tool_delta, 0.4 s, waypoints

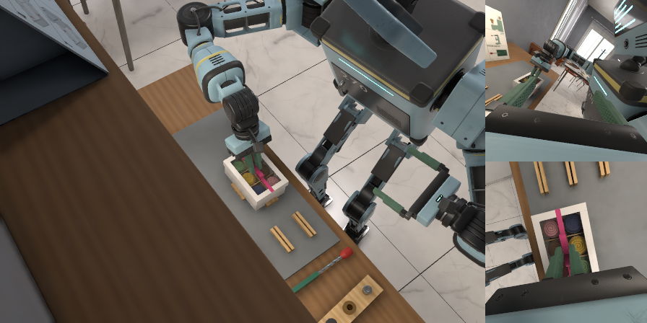R 68 1141 708, 21 95 -25, -81 3 -58, 13. L 365 922 564, -70 7 71, 65 -34 68, 110. Camera 1232, 3 84 54, 100 -3 0

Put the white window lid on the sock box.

R497500509498501499487 L500500500
